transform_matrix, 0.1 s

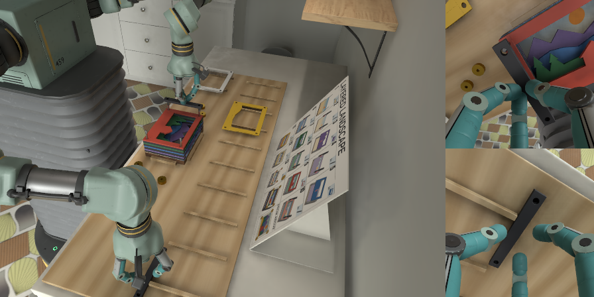R 539 -444 862, 0 0 -100, -100 3 0, 33, tips 0 -25 147, 22 12 146, -21 12 146. L 435 65 948, 0 1 -100, 0 -100 -1, 3, tips 0 16 146, 5 -3 146, -5 -3 146. Base. Camera 770 -735 1499, -19 73 -66, 96 28 3
right matrix: -0.032 -0.999 -0.003 0.539 -0.999 0.032 0.000 -0.444 0.001 0.003 -1.000 0.862; gripper: 0.033; thumb: 0.000 -0.025 0.147; index: 0.022 0.012 0.146; middle: -0.021 0.012 0.146
left matrix: 1.000 -0.002 0.001 0.435 -0.002 -1.000 0.006 0.065 0.001 -0.006 -1.000 0.948; gripper: 0.003; thumb: 0.000 0.016 0.146; index: 0.005 -0.003 0.146; middle: -0.005 -0.003 0.146
base: 0.000 0.000 0.000

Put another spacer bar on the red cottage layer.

right matrix: -0.031 -0.999 -0.005 0.539 -1.000 0.031 -0.002 -0.443 0.002 0.004 -1.000 0.863; gripper: 0.034; index: 0.022 0.012 0.147; middle: -0.022 0.012 0.147
left matrix: 1.000 -0.002 0.001 0.436 -0.002 -1.000 0.007 0.066 0.001 -0.007 -1.000 0.948; gripper: 0.028; thumb: 0.000 -0.008 0.131; index: -0.024 0.014 0.120; middle: 0.025 0.014 0.119
